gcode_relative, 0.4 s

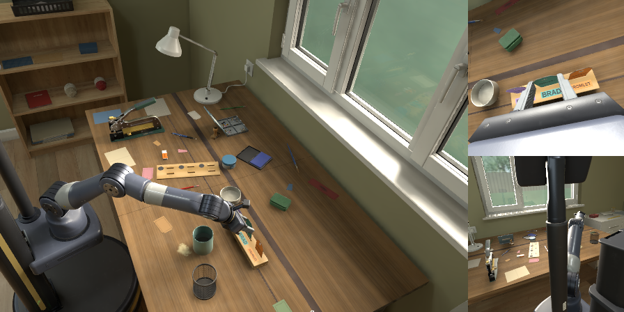R 565 -555 857, 64 -14 -76, -21 -98 0, 47. Base. Camera -30 -1145 1929, 49 57 -66, 79 -62 5

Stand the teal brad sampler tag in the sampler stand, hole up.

G91 G1 X2.8 Y2.0 Z-5.0 A0.2 B0.2 C0.0 S36.7
